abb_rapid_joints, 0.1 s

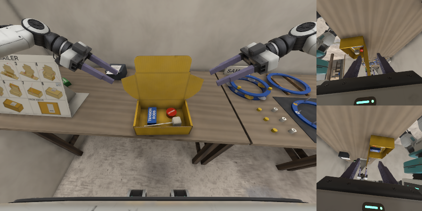R joints 98 56 -97 66 150 -84 97, 532 -244 998, -1 83 -56, -100 -1 1, 71. L joints 101 48 -103 64 148 -78 99, 563 206 979, 0 -77 -64, 100 1 -1, 60. Torso joints 287. Base. Head 0 49. Camera 148 0 1253, 66 0 -75, 0 -100 0
T_ROB_R: MoveAbsJ [97.6,56.5,-96.6,66.3,149.6,-83.6,96.9], vmax, fine, tool0;
T_ROB_R: g_MoveTo 71.2;
T_ROB_L: MoveAbsJ [101.0,48.4,-103.1,63.8,147.8,-78.1,99.4], vmax, fine, tool0;
T_ROB_L: g_MoveTo 60.0;
Set_torso [286.7];
Set_base [0.0,0.0,0.0];
Set_head [0.0,48.9];

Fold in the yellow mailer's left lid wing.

T_ROB_R: MoveAbsJ [94.4,55.6,-92.7,70.5,147.0,-79.6,99.4], vmax, fine, tool0;
